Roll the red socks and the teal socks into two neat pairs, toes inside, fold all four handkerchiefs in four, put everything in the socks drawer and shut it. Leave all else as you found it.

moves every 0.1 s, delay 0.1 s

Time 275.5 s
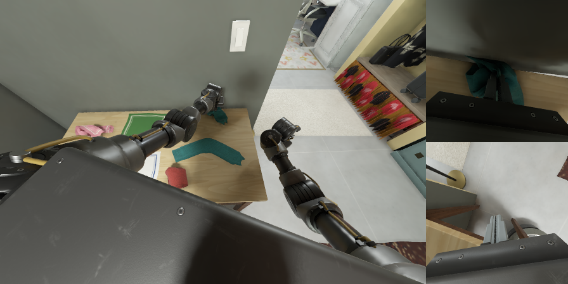C558 R585670347522596516558500419001e575624272 L503673421503593537600497499006e471602332 E520558

hold
hold
L512497498
L514496497
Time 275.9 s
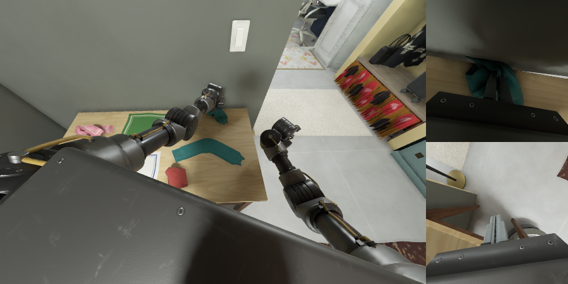C558 R585670347522596516558500419001e575624272 L503673421503593537600497499006e471602332 E520558

hold
hold
L512497498
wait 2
L514496497
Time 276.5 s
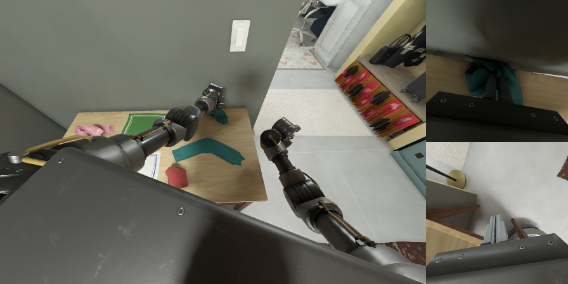C558 R585670347522596516558500419001e575624272 L504673421503593537600497499006e472602332 E520558

L516495496
hold
L515496497
hold
hold
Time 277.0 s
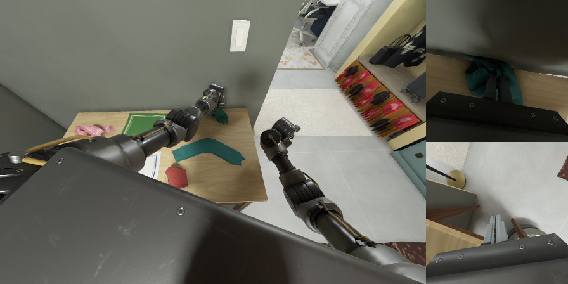C558 R585670347522596516558500419001e575624272 L504673420502593537600498500006e472602331 E520558

hold
L516495497
L518495496
L518495496
hold
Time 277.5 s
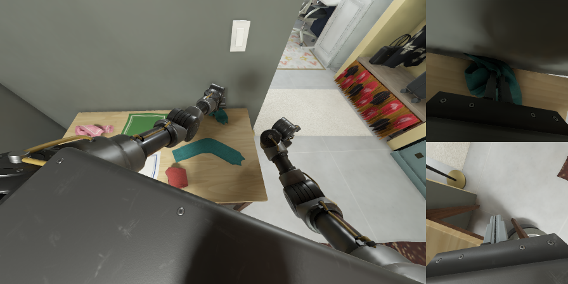C558 R585670347522596516558500419001e575624272 L505673420502593537600498500006e473602331 E520558

hold
hold
L507495499
L500495501
L494496502
